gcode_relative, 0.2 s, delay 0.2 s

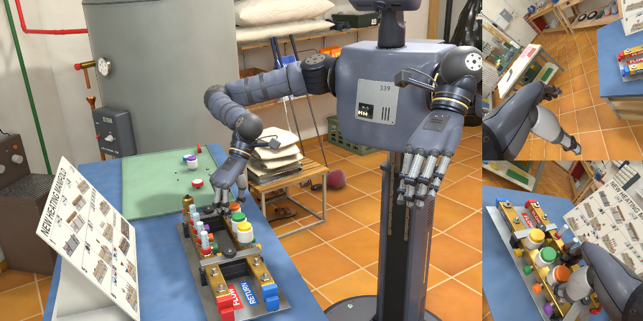R 513 -185 112, 1 3 -100, 100 2 1, 31, tips 15 23 124, 24 69 126, 6 69 125, -10 43 56, -22 42 51. L 500 300 307, 0 0 -100, -100 0 0, 96, tips 15 12 123, 21 -106 124, 4 -106 125, -13 -107 122, -28 -104 102. Base. Camera 1231 609 682, -64 -67 -38, -70 71 -8

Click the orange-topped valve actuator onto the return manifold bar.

T1 G91 G1 X0.0 Y0.0 Z-0.8 A0.0 B0.0 C0.0 S16.9
T1 M100 (thumb) 0.6 5.0 -2.5
T1 M100 (index) -0.3 -2.7 -1.4
T1 M100 (middle) 0.1 -2.2 -1.1
